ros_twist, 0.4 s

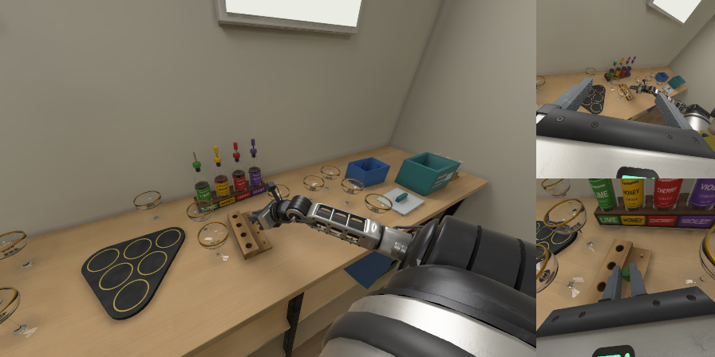R 494 -334 71, 80 18 -58, 23 -97 0, 15. L 343 237 568, 52 -78 -33, -78 -60 19, 110. Base. Head -42 32. Camera 106 -60 527, 63 -56 -53, -67 -75 0

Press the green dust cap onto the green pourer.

right_twist: {linear: {x: 0.141, y: 0.053, z: 0.171}, angular: {x: 0.01, y: 0.02, z: -0.11}}
right_gripper: {position: 0.000}
left_twist: {linear: {x: 0.000, y: 0.000, z: 0.000}, angular: {x: 0.00, y: 0.00, z: 0.00}}
left_gripper: {position: 0.110}
cmd_vel: {linear: {x: 0.000, y: 0.000}, angular: {z: 0.000}}
head: {pan: 0.00, tilt: 0.00}
